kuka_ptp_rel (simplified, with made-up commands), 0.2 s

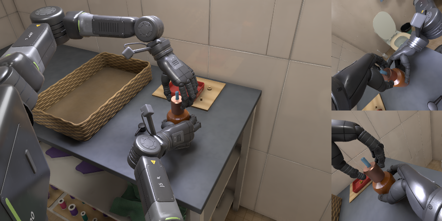R joints 56 -9 -89 84 -11 -55 147, 421 318 893, 15 90 -42, 99 -16 0, 64, tips 16 8 124, 24 87 125, 6 88 125, -10 43 56, -22 42 51. L joints 112 79 -108 109 112 -57 -33, 421 320 970, 0 1 -100, -54 84 1, 42, tips 15 -18 124, 21 -74 126, 5 -75 126, -13 -69 122, -28 -71 109. Torso joints 273. Base. Camera 261 -326 1472, 15 77 -63, 97 -24 -7

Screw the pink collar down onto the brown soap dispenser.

R: GRIP(49.2)
L: PTP_REL {A1 0.66, A2 2.35, A3 0.13, A4 7.11, A5 -16.31, A6 2.44, A7 27.80}
L: GRIP(47.0)
L: SET_ring({ring_x 0.0, ring_y -3.6, ring_z 0.0})
L: SET_little({little_x 0.0, little_y -3.6, little_z 0.0})
